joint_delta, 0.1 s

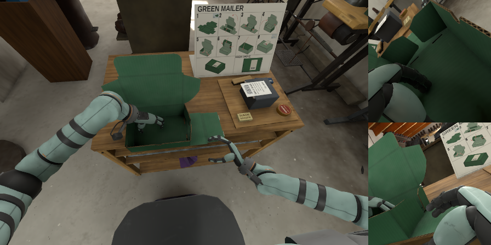R joints 1 64 -45 122 56 30 37, 349 -149 38, 20 96 -20, 97 -17 16, 60, tips 12 3 104, 18 76 105, 3 76 106. L joints 46 37 -37 105 89 -84 -4, 471 69 15, 1 1 -100, -17 99 1, 68, tips 13 1 104, 17 -80 105, 4 -79 105. Torso joints 144. Base. Head -8 46. Camera 200 -10 535, 48 -10 -87, -13 -99 4

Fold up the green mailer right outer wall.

R485459457438360653520507t500496500i500504500m500504500 L508493486483495489507509t500500500i500500500m499482500 T499 B500500500 E501500
